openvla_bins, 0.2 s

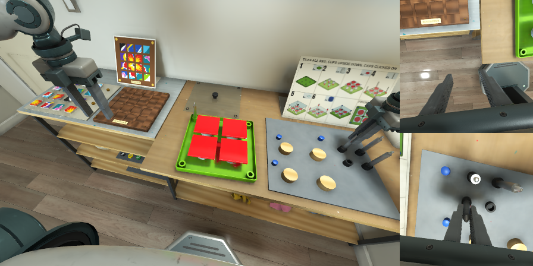R 632 25 628, 0 65 76, -17 75 -64, 15. L -319 -63 483, 0 64 77, 99 13 -11, 60. Base. Camera 586, 0 -64 -76

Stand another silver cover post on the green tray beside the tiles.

128 123 122 128 128 128 13 128 128 128 128 128 128 120 128 128 128
